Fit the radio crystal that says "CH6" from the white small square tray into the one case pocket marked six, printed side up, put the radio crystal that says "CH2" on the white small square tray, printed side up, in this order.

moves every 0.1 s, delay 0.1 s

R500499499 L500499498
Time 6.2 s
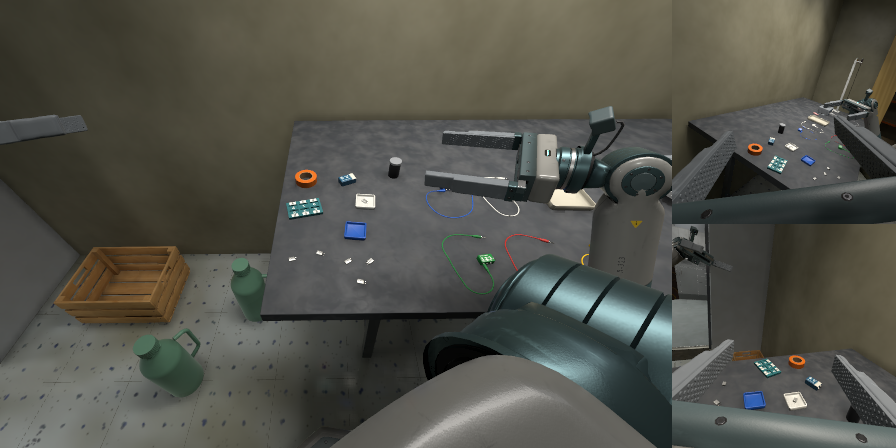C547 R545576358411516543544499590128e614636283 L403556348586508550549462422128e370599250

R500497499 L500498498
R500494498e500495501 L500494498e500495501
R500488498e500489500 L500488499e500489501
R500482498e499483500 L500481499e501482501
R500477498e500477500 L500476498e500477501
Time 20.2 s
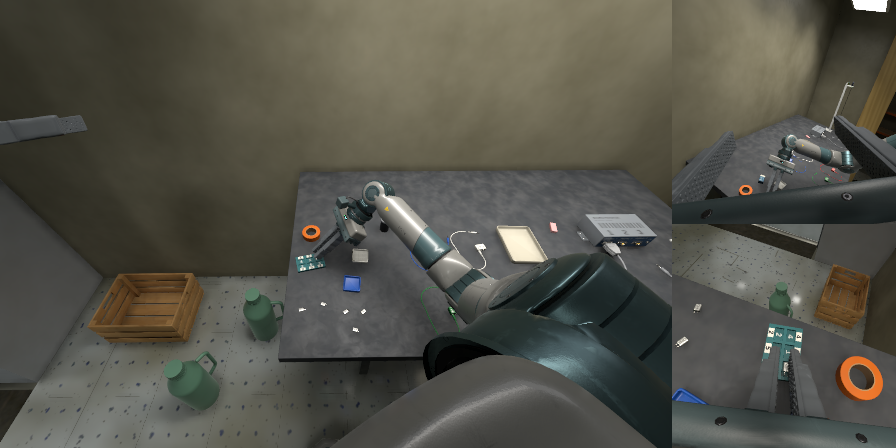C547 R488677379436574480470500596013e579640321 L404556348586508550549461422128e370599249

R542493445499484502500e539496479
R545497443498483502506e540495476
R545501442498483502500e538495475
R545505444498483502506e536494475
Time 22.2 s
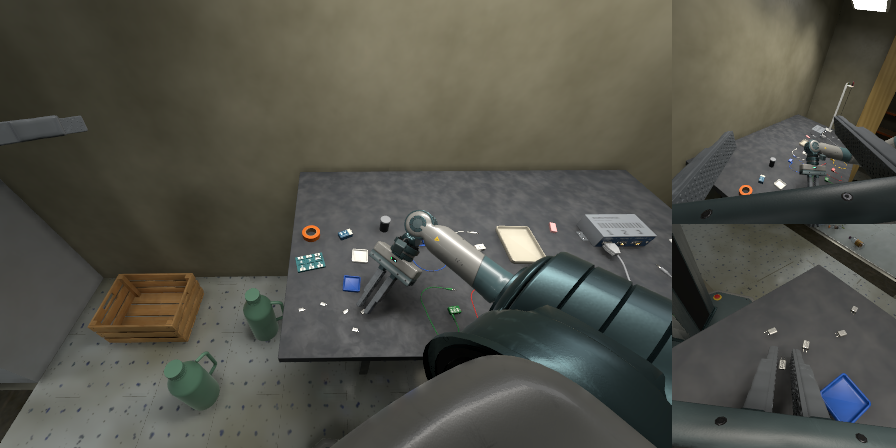C547 R519683338447571453433500574017e605637301 L404556348586508550549461422128e370599249

R498505497
R499505498
R500505499
R500504499
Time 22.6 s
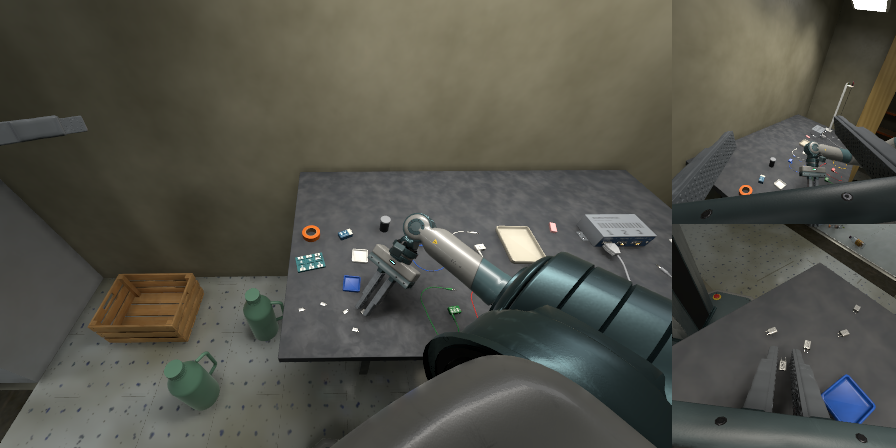C547 R518685338447570453433500575017e605638301 L404556348586508550549461422128e370599249

R500503499
R500503499
R500502499
R500502499
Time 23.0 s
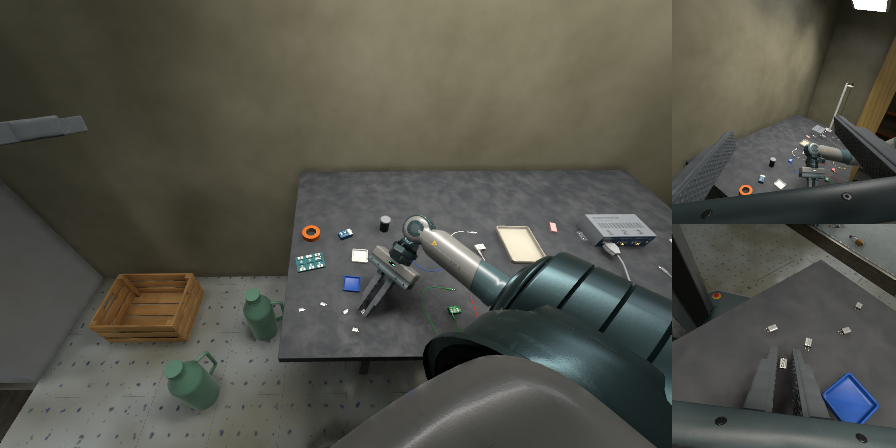C547 R518686338447570453433500574017e604638301 L404556348586508550549461422128e370599249

R500499499
hold
hold
hold
hold
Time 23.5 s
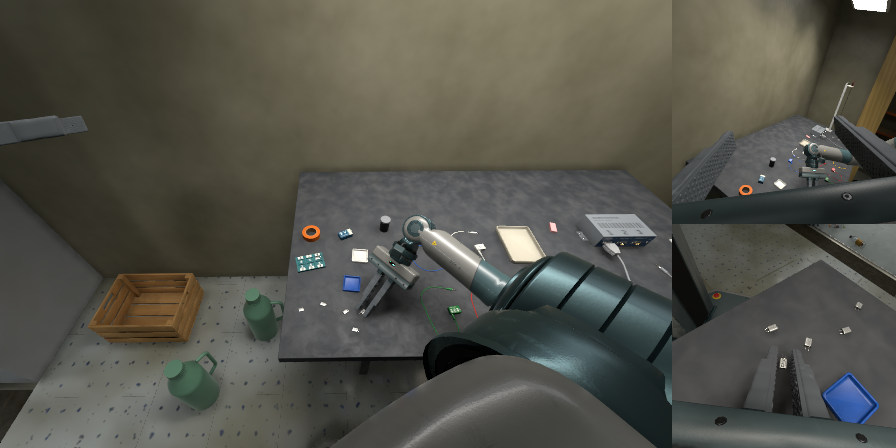C547 R518686338447570453433500574017e605638301 L404556348586508550549461422128e370599249

hold
R500499499500501500496
hold
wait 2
R500499498501500500497
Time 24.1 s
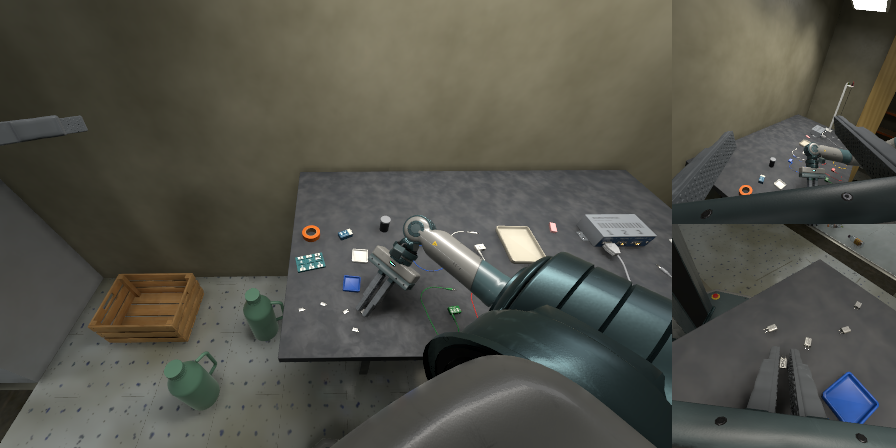C547 R518686338447570453434500575013e605638301 L404556348586508550549461422128e370599249

hold
R500499499500500500497
R500499499
hold
